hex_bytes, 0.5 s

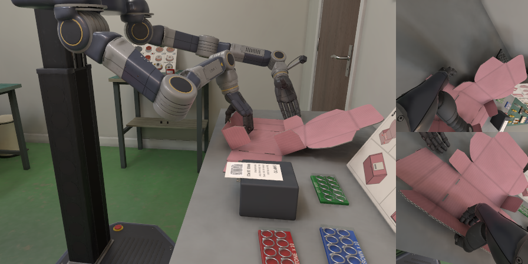R 123 334 1021, -29 95 10, 91 31 -29, 31, tips 16 29 122, 20 74 124, 4 76 124, -12 81 122, -28 83 109. L 341 255 1127, -25 14 -96, -44 -90 -2, 96, tips 15 36 106, 21 -130 107, 4 -130 108, -13 -131 104, -31 -125 83. Base. Camera 1158, 0 32 95, 100 1 0

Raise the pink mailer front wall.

7FF859803800800800FFF7EE7EA8138027847EE80175A7EB80172E7FF7FD7238018017FE7FF800800800000800800800800800800800800800800800800800800800800800800
